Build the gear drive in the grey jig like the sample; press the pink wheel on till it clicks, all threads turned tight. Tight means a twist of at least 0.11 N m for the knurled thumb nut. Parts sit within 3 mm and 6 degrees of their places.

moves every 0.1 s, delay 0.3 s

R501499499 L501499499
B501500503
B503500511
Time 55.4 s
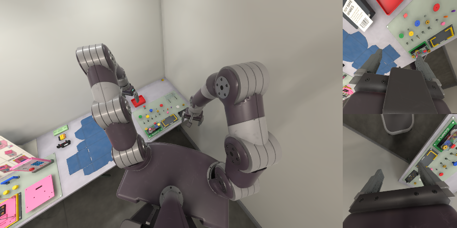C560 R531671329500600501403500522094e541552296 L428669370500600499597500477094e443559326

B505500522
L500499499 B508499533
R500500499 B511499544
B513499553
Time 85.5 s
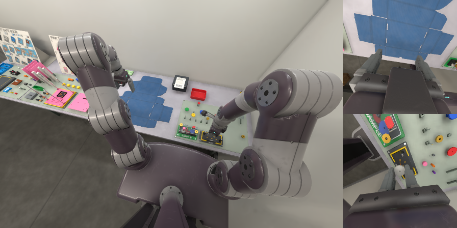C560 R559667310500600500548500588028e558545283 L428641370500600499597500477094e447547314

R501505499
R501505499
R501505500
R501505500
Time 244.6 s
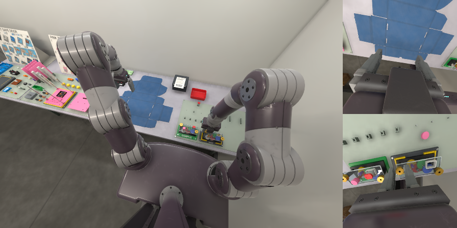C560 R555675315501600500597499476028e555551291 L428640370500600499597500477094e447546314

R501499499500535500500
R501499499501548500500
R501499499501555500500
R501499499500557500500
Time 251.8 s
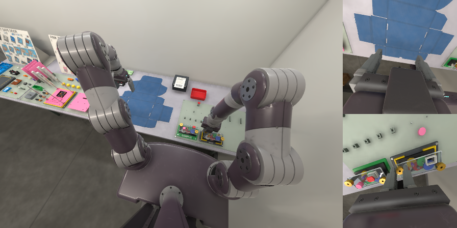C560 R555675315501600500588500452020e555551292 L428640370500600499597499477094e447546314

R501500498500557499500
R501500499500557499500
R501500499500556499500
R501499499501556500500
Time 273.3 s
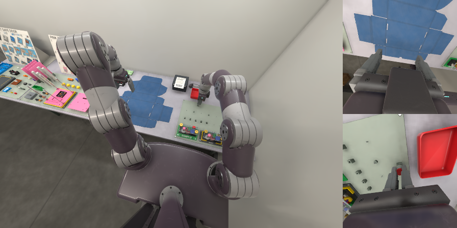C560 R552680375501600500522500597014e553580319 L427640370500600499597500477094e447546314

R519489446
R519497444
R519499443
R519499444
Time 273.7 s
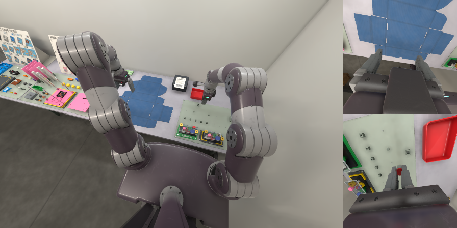C560 R556666363500600501523499597014e556564309 L428640370500600499597499477094e447546314

R518500444
R518500444
R519500443
R517502448
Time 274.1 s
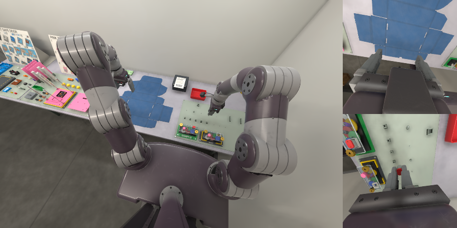C560 R565665338500600501523499597014e561552293 L427640370500600499597499477094e447546314

R515505454
R511508467
R506509482499500500500
R503508492
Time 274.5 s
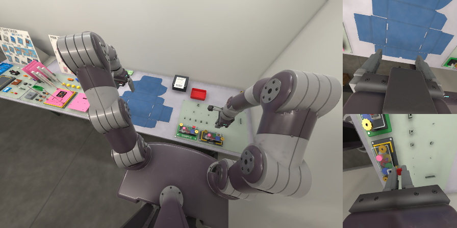C560 R572666317500600501523499597014e564547282 L427640370500600499597499477094e447546314

hold
hold
hold
hold
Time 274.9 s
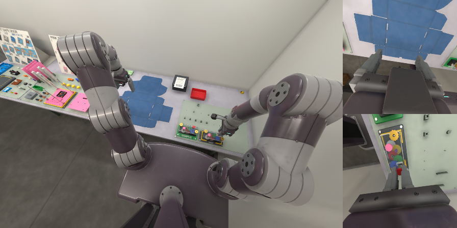C560 R575669310499600499523501597014e566548282 L428640370500600499597500477094e447546314

hold
hold
hold
R500501499
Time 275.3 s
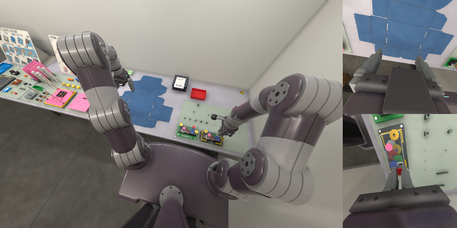C560 R575669310500600500523501597014e566548282 L427640370500600499597500477094e447546314

R501503499
R502504500
R501505500
R500506499
R500506499
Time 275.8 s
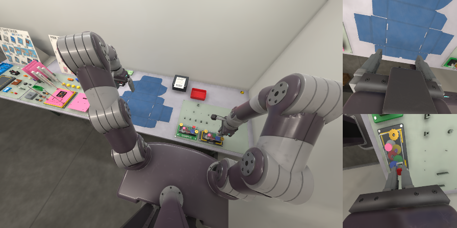C560 R575670310500600500523500597014e566549283 L428640370500600499597500477094e447546314

R501505499
R500505499
R500504499
hold
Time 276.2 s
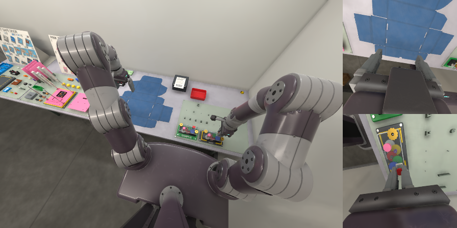C560 R575673311500600500523501597014e567551285 L427640370500600499597500477094e447546314

R500499499
hold
hold
hold
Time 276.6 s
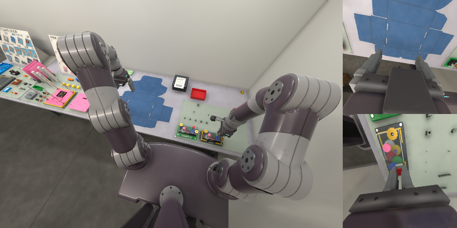C560 R575674311500600500523500597014e567551286 L427640370500600499597500477094e447546314

hold
hold
R500499499500500500510
hold
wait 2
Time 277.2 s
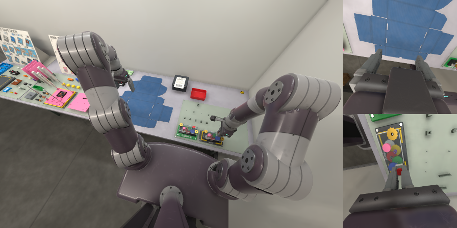C560 R575674310500600499523501597018e567551286 L427640370500600499597500477094e447546314

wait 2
R501486499500500500540
R503470500500500500540
R509458501500500500540
R516453503500500500517
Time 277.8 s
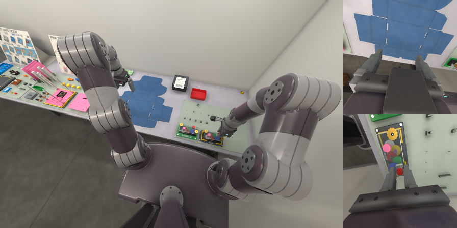C560 R575672310500600499523501597024e567550284 L427640370500600499597500477094e447546314

R521455505
R522461506
R518471505
R513481503
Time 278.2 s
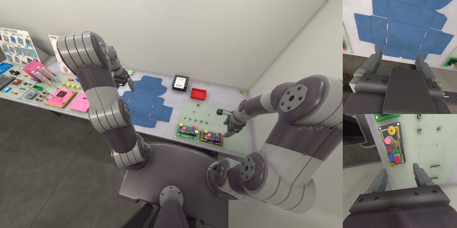C560 R581654312500600500523500597070e565541273 L428640370500600499597499477094e447546315

R507490501
R502496500500500500500
hold
hold
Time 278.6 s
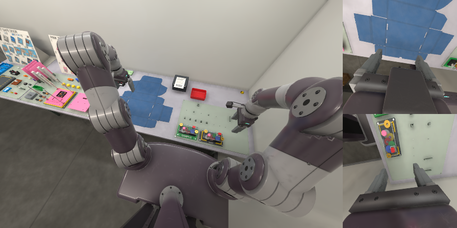C560 R586645314500600500523501597070e565539269 L427640370500600499597500477094e447546314

hold
hold
hold
hold
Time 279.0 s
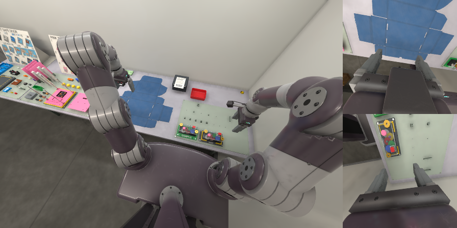C560 R586645314500600500523500597070e565539269 L428640370500600499597500477094e447546314

hold
hold
hold
hold
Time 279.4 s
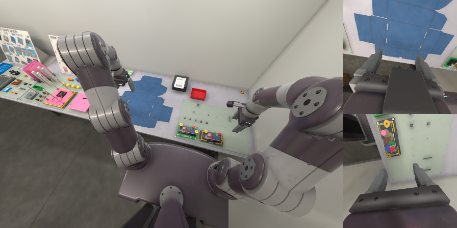C560 R586645314500600500523500597070e565539269 L428640370500600499597500477094e447546314

done
